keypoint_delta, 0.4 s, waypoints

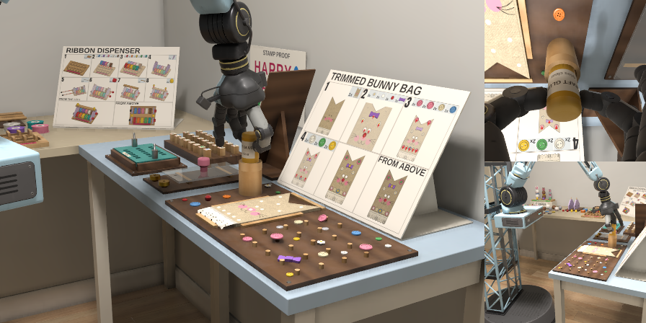R 19 318 1344, 19 96 20, -50 -8 86, 32, tips 0 -31 158, 30 95 177, 0 24 160, -30 95 177. Base. Camera 426, 0 26 97, 100 0 0

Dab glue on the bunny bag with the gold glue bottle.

R500500499502500497498499505t500499500i500500500m500501500r500500500 B500500500
